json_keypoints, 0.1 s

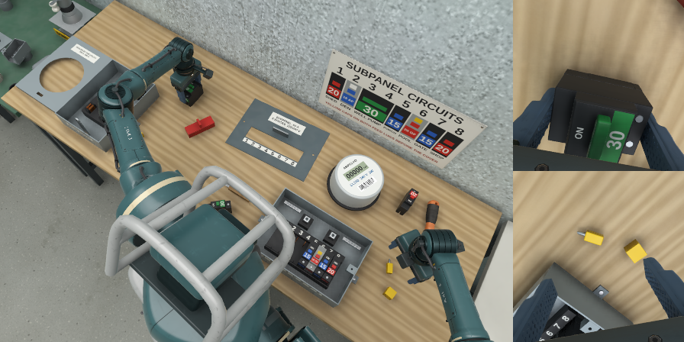R 462 -241 958, 0 1 -100, -32 -95 -1, 87. L 397 636 855, -1 0 -100, -96 -26 1, 76. Base. Camera 26 -137 1977, 28 31 -91, 76 -65 1
{"right": {"points": [462.0, -242.2, 1077.7, 479.2, -190.6, 958.0, 444.7, -292.3, 957.4]}, "left": {"points": [397.3, 636.5, 975.4, 350.2, 623.5, 855.7, 442.8, 648.7, 855.0]}, "base": [0.0, 0.0, 0.000]}

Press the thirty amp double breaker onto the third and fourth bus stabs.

{"right": {"points": [461.9, -242.1, 1077.6, 479.0, -190.5, 958.0, 444.6, -292.2, 957.3]}, "left": {"points": [397.2, 636.5, 975.5, 355.1, 625.0, 855.8, 437.8, 647.5, 855.2]}}
